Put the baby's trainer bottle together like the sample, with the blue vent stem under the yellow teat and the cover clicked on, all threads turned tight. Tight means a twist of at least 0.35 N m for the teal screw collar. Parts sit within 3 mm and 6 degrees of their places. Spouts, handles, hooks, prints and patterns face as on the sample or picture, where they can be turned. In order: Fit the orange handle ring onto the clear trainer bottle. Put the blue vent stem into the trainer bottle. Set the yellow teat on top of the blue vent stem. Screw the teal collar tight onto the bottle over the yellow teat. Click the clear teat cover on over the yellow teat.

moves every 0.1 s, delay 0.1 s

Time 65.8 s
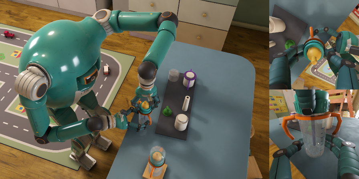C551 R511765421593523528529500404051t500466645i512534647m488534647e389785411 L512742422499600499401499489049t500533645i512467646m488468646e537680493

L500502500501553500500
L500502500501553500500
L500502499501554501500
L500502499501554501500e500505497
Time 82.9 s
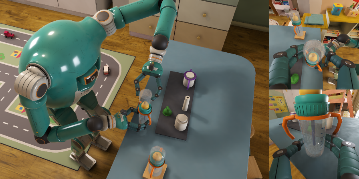C551 R511765421593523529529500404050t500466645i512534646m488533646e389785411 L513723424474560424405499532050t500534645i512467646m488467647e540683541

L500503501
hold
L500501500
hold
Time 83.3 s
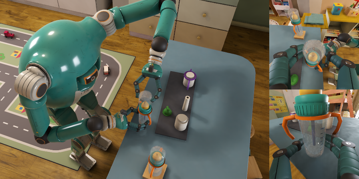C551 R511765421593523529529500404050t500466645i512534646m488533646e389785411 L513725424474560424405500532051t500534645i512467647m488466647e540684542

hold
L501505500
L502510499
L502510499
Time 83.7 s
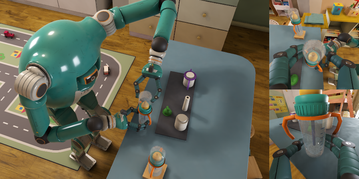C551 R511765421593523529529500404050t500466645i512534646m488533646e389785411 L513726424475560424405500532051t500535645i512467647m488466647e540684542

L501508500e500501500
L500505500e500499499
L500503500e500500499
L501505500e500501499
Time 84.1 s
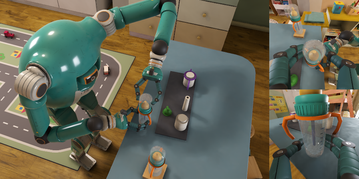C551 R511765421593523529529500404050t500466645i512534646m488533646e389784411 L513730424475560424405500532051t500535645i512467647m488466647e540685541

L501507500
L500507500
L499507500
L499507500
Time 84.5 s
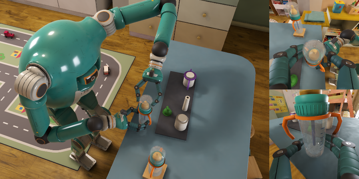C551 R511765421593523529529500404050t500466645i512534646m488533646e389785411 L513732424475560424405500532051t500535645i512467647m488466647e540686541

L500506500
L500504500
Rt500534487m500474493
hold
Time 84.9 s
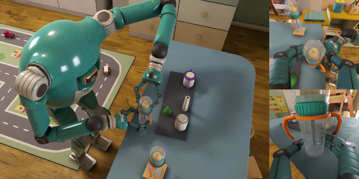C551 R511765421593523529529500404050t500466645i512534646m488533646e389785411 L513734424475560424405500532051t500535645i512466647m488466647e541687540

hold
L500504500t500474493i500520495m500521495
L500507500t500468489i500525493m500526492
L500510501t500467489i500526493
L500514501m500526493
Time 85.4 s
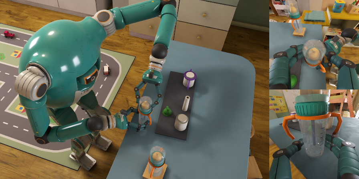C551 R511765421593523529529500404050t500466645i512534646m488533646e389785411 L513735424475559423405500532051t500534645i512467646m488467646e541687540

L500517501502500501500i500526493
L500520501
hold
hold
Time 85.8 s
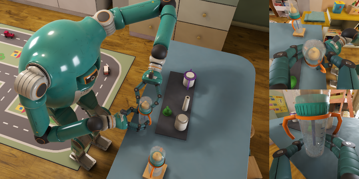C551 R511765421593523528529500404050t500466645i512534646m488534646e389785411 L513735423475558422405501532050t500534645i512467646m488466646e541688541

L500512501
L500505501
L500500501
L500496501
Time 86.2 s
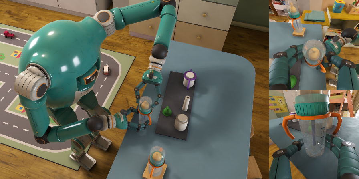C551 R511765421593523529529500404050t500466645i512534646m488533646e389785411 L513735424475560424405500532050t500534645i512467646m488466646e541688541

L500495501
L499496500
hold
hold
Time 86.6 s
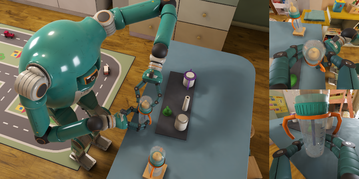C551 R511765421593523529529499404050t500466645i512534646m488533646e389785411 L513734424475560424405499531051t500534645i512467646m488466646e541687541

L500500500
Rt500526492i500479495m500480496 L500502500t500475492i500520495m500520495
Rt500509498i500492499m500493499 Lt500491498i500507499m500507499
Rt500499500i500501500m500501500 Lt500501500i500499500m500499500
Rt500498500i500502500m500502500 Lt500502500i500498500m500498500
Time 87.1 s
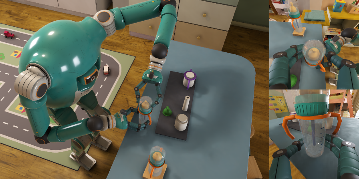C551 R511765421593523528529500404051t500465645i512534647m488534646e389785411 L513735424475560424405500532051t500534645i512466646m488466646e541688540

Rt500498500i500503500m500503500 Lt500503500i500497500m500497500
Rt500497500i500504500m500504500 Lt500503500i500496500m500496500
Rt500492500i500508500m500509500 Lt500508500i500492500m500492500
Rm500507500
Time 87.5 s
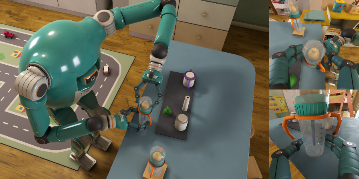C551 R511765421593523529529500404058t500462645i512537647m488537646e389785411 L513734424474560424405499532058t500538645i512463647m488462646e541688540

Rt500495500 Lm500496500
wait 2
Ri500502500
hold
Ri500502500
Lt500500501
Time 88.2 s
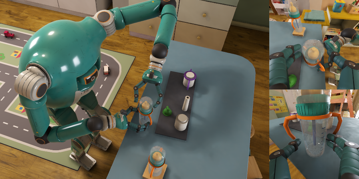C551 R511765421593523529529500404071t500455645i512543647m488543646e389785411 L513735424474560424405499532071t500545645i512456647m488457646e541688540

R499500500i500502500 L500499500t500503501i500497500m500497500
R494500498 L501495503
R487500496i500501500 L503489508t500502500
R479500493 L504480514
R472500490i500499500 L506474518e490487521
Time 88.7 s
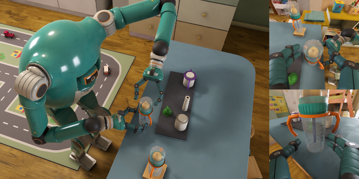C551 R507765420593523529529500404071t500455645i512545647m488543646e386784410 L514731426474560424405499532076t500547646i512454647m488454646e540687543

R470498486 L506472519
R471496481 L505474517
R477494477 L504481512
R483493476 L503489507
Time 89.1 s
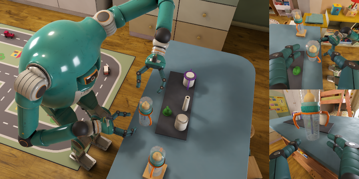C551 R494764413593523528529500404071t500455645i512544647m488543646e373781405 L517719434474560424405499531076t500547646i512454647m488454646e536682552

R490494483 L502495503
R494497490 L501498502
R497499495
R499500497 L500500500
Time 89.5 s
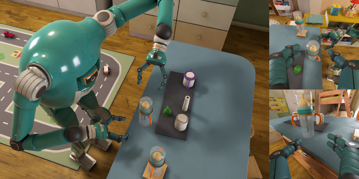C551 R490761406593523529529500404071t500455645i512544647m488543646e367777398 L517717436474560424405499532076t500547646i512454647m488454646e534681554

hold
R500500500
hold
hold
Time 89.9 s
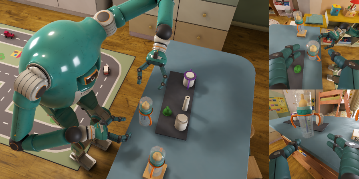C551 R490761405593523528529500404071t500455645i512544647m488543646e366776397 L517717436474560424405499532076t500547646i512454647m488454646e534681554

hold
hold
hold
hold
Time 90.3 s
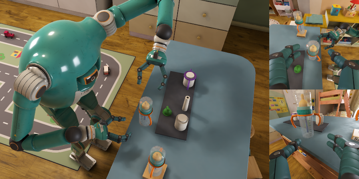C551 R490761405593523528529500404071t500455645i512544647m488543646e366776397 L517717436474560424405499532076t500547646i512454647m488454646e534681554

hold
hold
hold
hold
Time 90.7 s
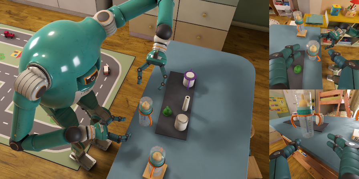C551 R490761405593523528529500404071t500455645i512544647m488543646e366776397 L517717436474560424405499532076t500547646i512454647m488454646e534681554

done
